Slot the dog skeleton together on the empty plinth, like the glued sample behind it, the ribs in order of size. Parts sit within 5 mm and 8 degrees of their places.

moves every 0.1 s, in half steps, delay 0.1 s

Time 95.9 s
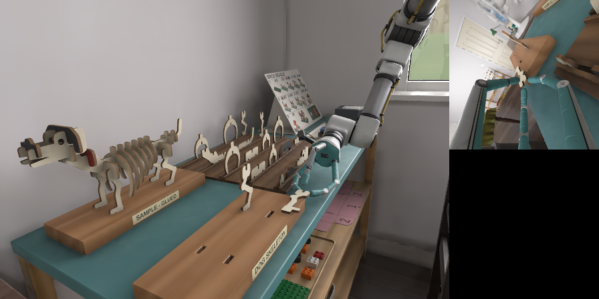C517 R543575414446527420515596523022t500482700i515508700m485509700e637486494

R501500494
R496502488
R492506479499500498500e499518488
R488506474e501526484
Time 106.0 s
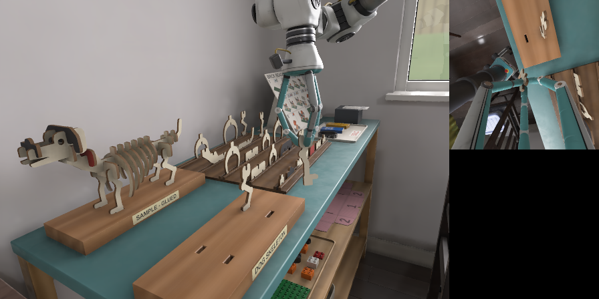C517 R541545410504599487486514598007t500493699i510506700m491506700e587477494

R495494484506542498500
R494494485507542500500
R495494486507542500500
R495496486506544498500
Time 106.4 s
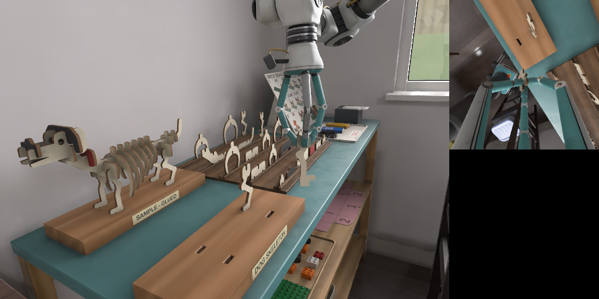C517 R540545408502599489510510599007t500493699i510506700m491506700e584480491

R496496485506544498500
R495496484506544498500
R495496484507542500500
R494496485507542500500
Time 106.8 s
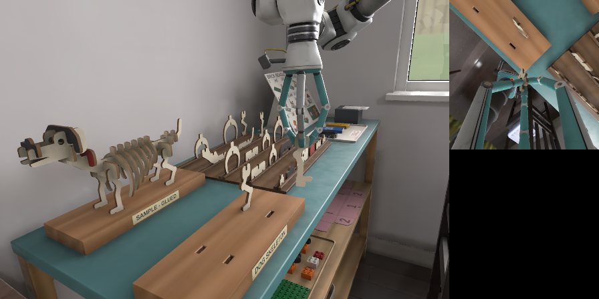C517 R539544407501600492534507594007t500493699i510506700m491506700e581483488

R495496486507542500500
R494496485506542498500
R495496486506544498500
R494496485506544498500
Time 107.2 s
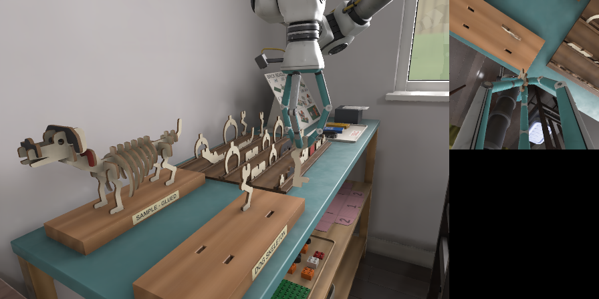C517 R538544405500600496554503584007t500493699i510506700m491506700e578486485

R496494485507544500500e484508485
R495494484506540501500e480500490
R496496488504530499500e485494496
hold
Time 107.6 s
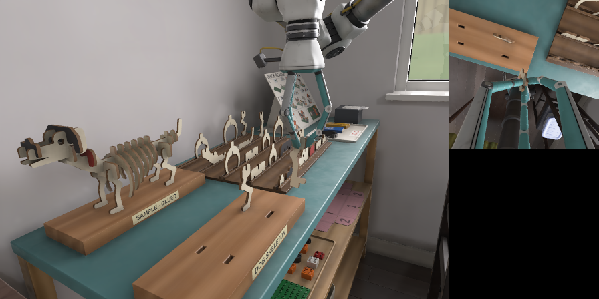C517 R536544403500600499573501569007t500493699i510506700m491506700e574488481

hold
hold
hold
hold
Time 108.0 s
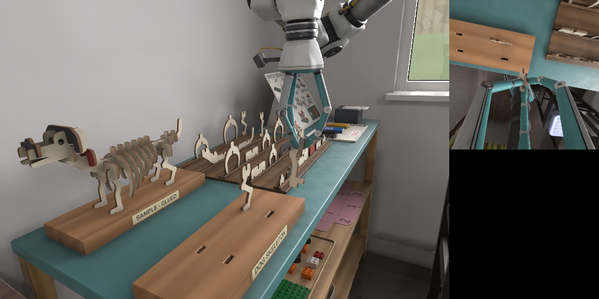C517 R536544402500600500578500563007t500493699i510506700m491506700e573488481

hold
R502496496501498502500
R500492493e494484509
R497488490500496503500e488472511
R495484486498494501500e480458513
R494482485498492501500e474448515
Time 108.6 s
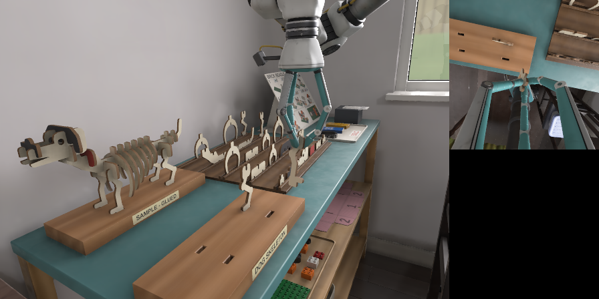C517 R535543402499600500577500564007t500493699i510506700m491506700e571486481

R492478486498492501500e469436516
R492476489498492501500e468426517
R492474493e470416520
R496474498e473410521
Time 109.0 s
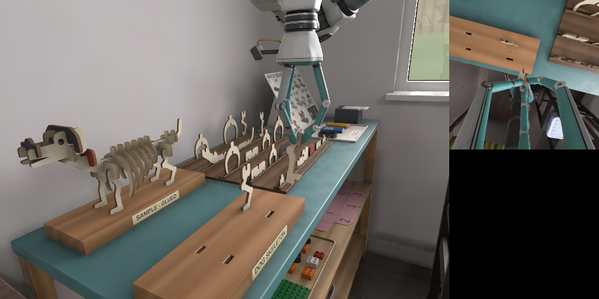C517 R534540400499600500574501567007t500493699i510506700m491506700e566478482

R495474504e477406520
R496474508e484410519
R497474512502502499500e488412517
R496476515500506497500e495416516
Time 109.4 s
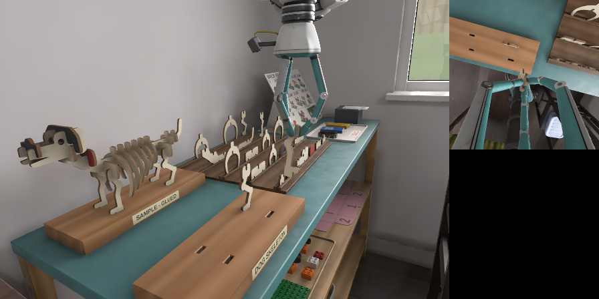C517 R533536401499600500573501568007t500493699i510506700m491506700e561463484

R498476517500508497500e499420516
R498480517500508497500e505430516
R498482514499508498500e508440514
R498486511e510458510
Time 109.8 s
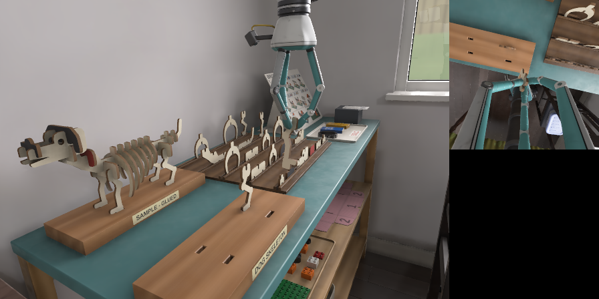C517 R532533403500600500576500565007t500493699i510506700m491506700e559451486

R500488507500504500500e508470507
hold
hold
hold
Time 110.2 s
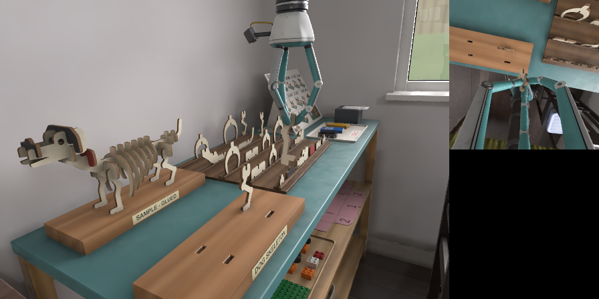C517 R532531405500600500577500564007t500493699i510506700m491506700e560445487

hold
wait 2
R500496497e508504507
Re508512507
Re509518508
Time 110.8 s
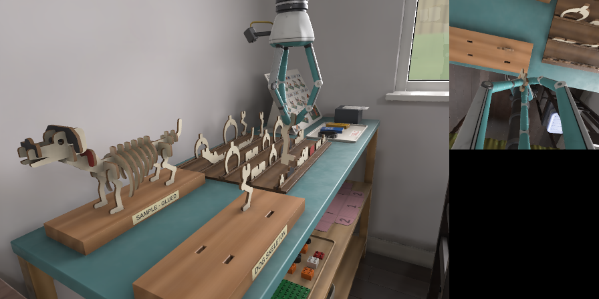C517 R532531405500600500577500564007t500493699i510506700m491506700e560445487

Re509526508
hold
Re508526507
Re508530507
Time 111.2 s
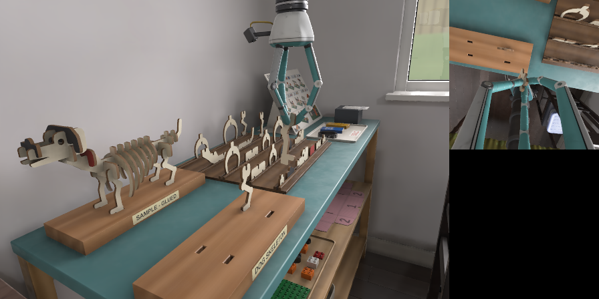C517 R532531405500600500577500564007t500493699i510506700m491506700e560448488

R503500498
Re508526507
hold
hold
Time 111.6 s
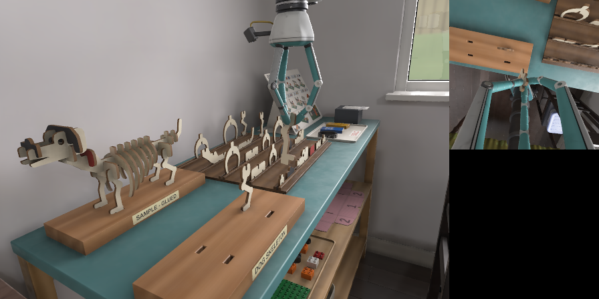C517 R532531405500600500577500564007t500493699i510506700m491506700e560452488

hold
hold
hold
R497484492500502500500
R489474486500506500500
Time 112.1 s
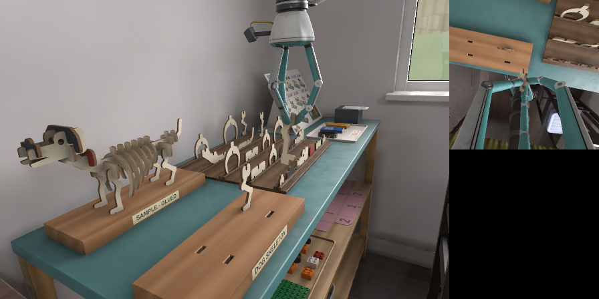C517 R532531405500600500577500564007t500493699i510506700m491506700e560453488

R473476471502518499500
R457492457500532497500
R446508445499542496500
R441518442499548496500
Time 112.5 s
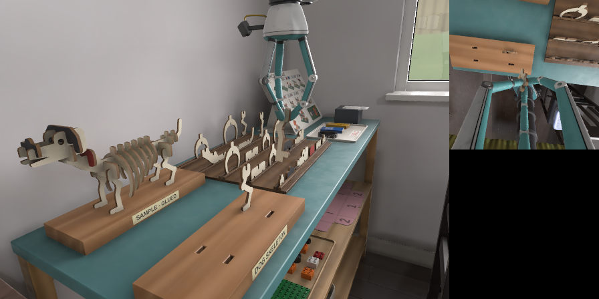C517 R527528401501600500584499555007t500493699i510506700m491506700e556452485

R441522442499550496500
R441524442500550497500
R440526440500550497500
R440528440500550497500
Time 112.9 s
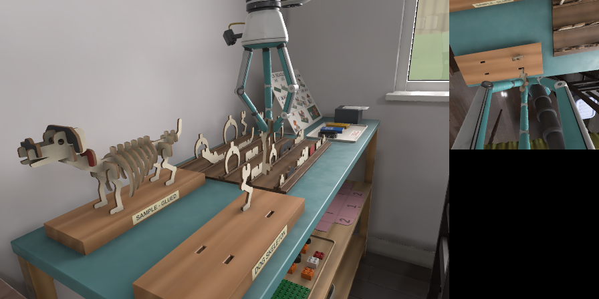C517 R518532391504600499595497530007t500493699i510506700m491506700e547454476

R440528440499550496500
R441528442499550496500
R443528441498548497500
R443528441499548498500
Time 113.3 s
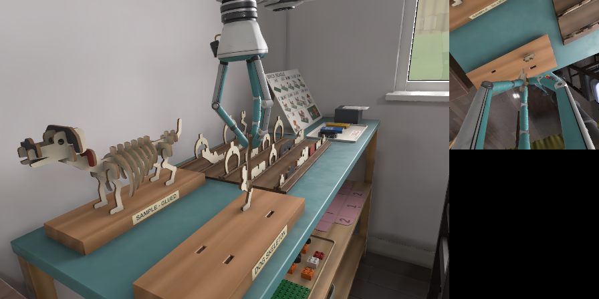C517 R508537382506600498600494503007t500493699i510506700m491506700e539457466

R441528442499550498500
R441528442500550497500
R441530442500550497500
R441530442500550497500
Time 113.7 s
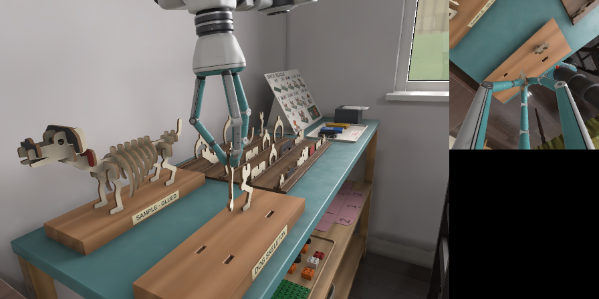C517 R499542373507600496597492476007t500493699i510506700m491506700e533461456

R441532442500548497500
R444536442499546498500
R454538452499536498500
R465538464
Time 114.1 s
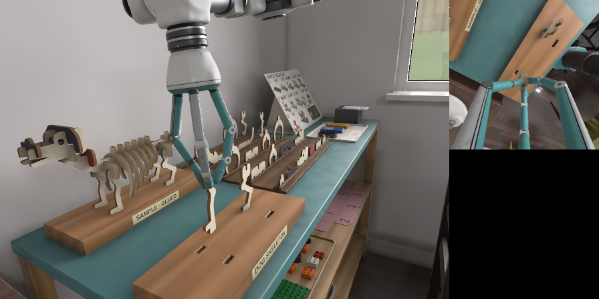C517 R489547364508599494587490452007t500493699i510506700m491506700e529464445

R482528479500510500500
R492516489
hold
hold
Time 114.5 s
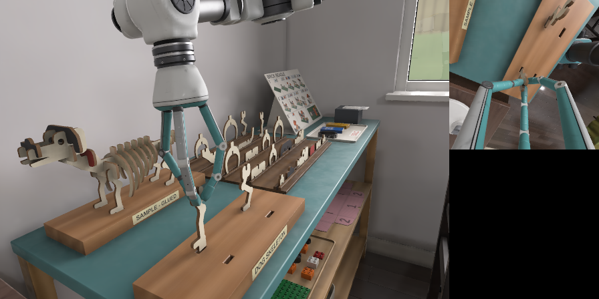C517 R486552360508599493584489446007t500493699i510506700m491506700e527467440

hold
R503500500
R503500500500502503500
R503502500
R503502500
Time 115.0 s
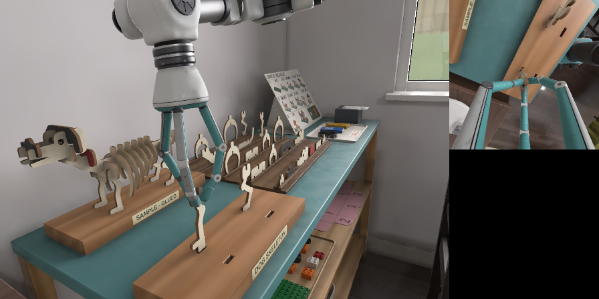C517 R486552360508599493584490446007t500493699i510506700m491506700e527468440

R503506500500500500500
R502508499
R502510499
R502510499
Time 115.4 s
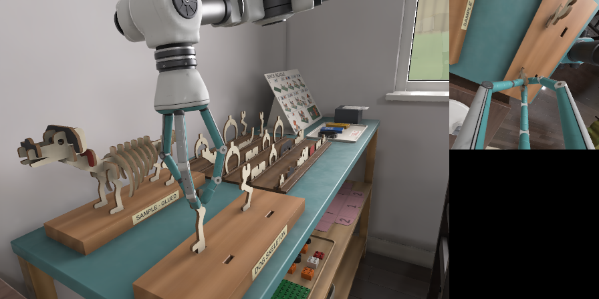C517 R486553361507599493583490446007t500493699i510506699m491506700e528468440

hold
hold
hold
R503502498
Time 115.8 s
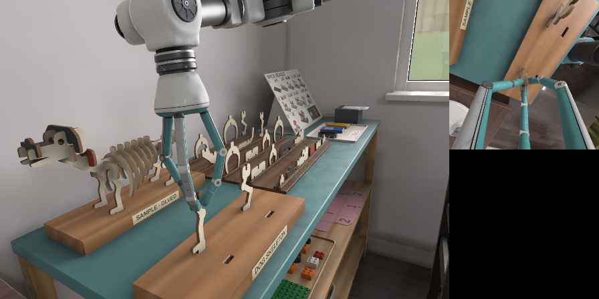C517 R485554361507599493583490446007t500493699i510506699m491506700e528469440

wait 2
R503506498
R503510498e498502494
R503514498e498504494
R502516499e498506494
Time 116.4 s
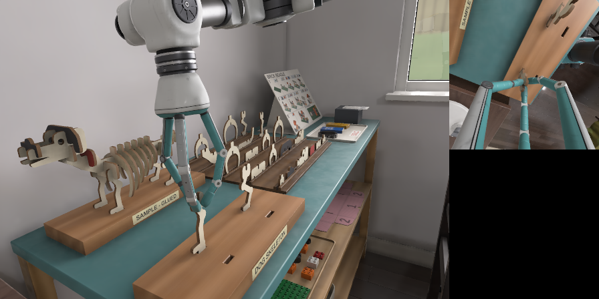C517 R486555361507599493583490446007t500493699i510506699m491506700e528469440

Re499504498
hold
hold
R503504498
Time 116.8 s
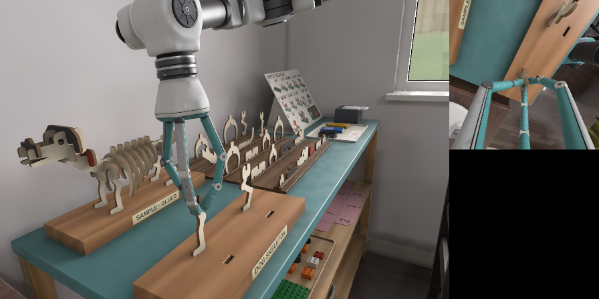C517 R486556361507599493583490446007t500493699i510506699m491506700e528469440

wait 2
Rt500502500i499500500m500499500
Rt500501500i500500501m501500500
R503502498t500499500i501500500m499500500
R505496496t500499500i502500500m498500500
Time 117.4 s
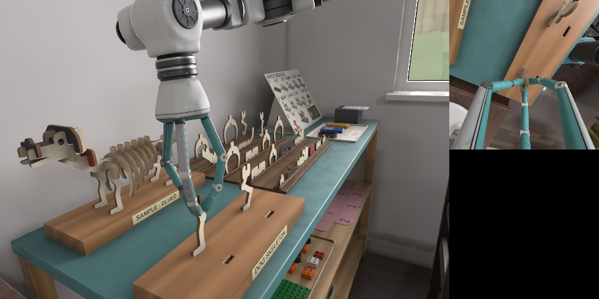C517 R486557361507599493583490446009t500491700i510507700m491508700e528469440

R506474495t500498499i503500499m497500500
R505446496t500498500i503501500m497501500
R504412505t500493500i505502500m495502500
R506392521i503502500m496501500
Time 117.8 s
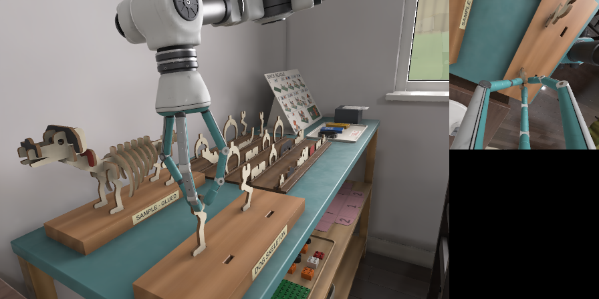C517 R486552360507599493584490446015t500488699i513508700m488508700e527467440

R512410559503500500500i501501500
R518444600
R523478630504500499500
R526494643504500499500
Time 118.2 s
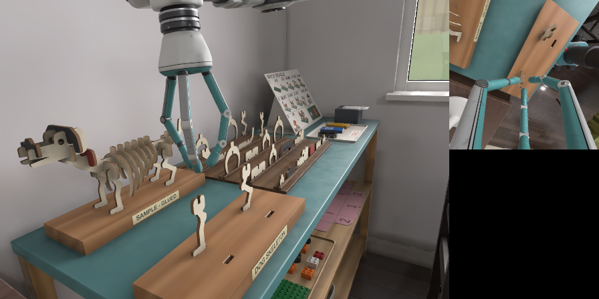C517 R487540370507600494584491446023t500483699i515509700m484509700e529460448

R527500648507498500500
R527502648507498500500
R527502648507498500500
R528504647507500500500
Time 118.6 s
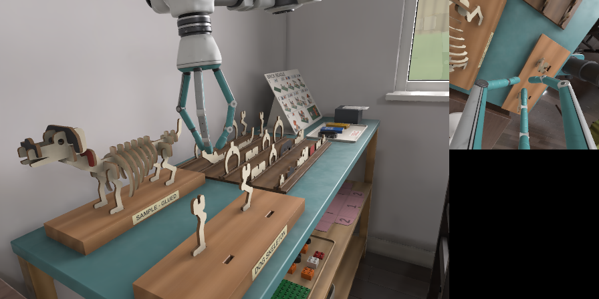C517 R491540395507600496584492446023t500483699i515509700m484509700e539459465

R527504648507500500500
R527504648507500500500e582492581
R527504648507498500500e582488576
R527502648507498500500
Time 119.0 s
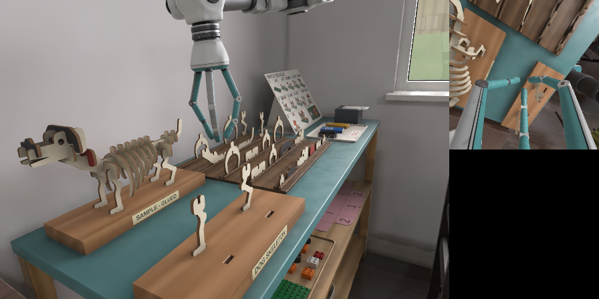C517 R494541419506600500584494446023t500483699i515509700m484509700e551458480

R527502648507500500500
R525502646507500502500
R527502648507500502500
R527502648508498501500
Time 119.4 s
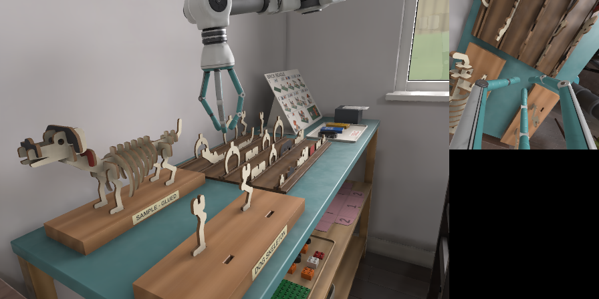C517 R497542443506600503584496446023t500483699i515509700m484509700e563457490

R527502648
R527502648507500500500
R527504648507500500500
R527502648508500501500e563492527
